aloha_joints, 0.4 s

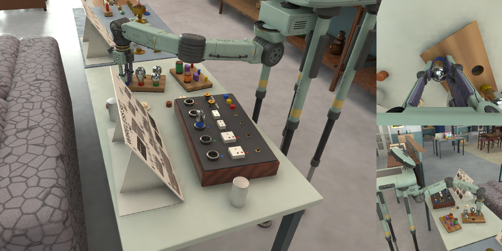R joints -12 101 95 74 78 88 -10, 785 -257 48, 0 0 -100, -78 -62 0, 27. Torso joints 615. Base. Camera 960 1015 727, -29 -75 -60, -94 34 3
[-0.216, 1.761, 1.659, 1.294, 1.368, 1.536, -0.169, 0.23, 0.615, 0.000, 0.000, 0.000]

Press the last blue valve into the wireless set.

[-0.214, 1.861, 1.588, 1.242, 1.294, 1.643, -0.139, 0.14, 0.615, 0.000, 0.000, 0.000]
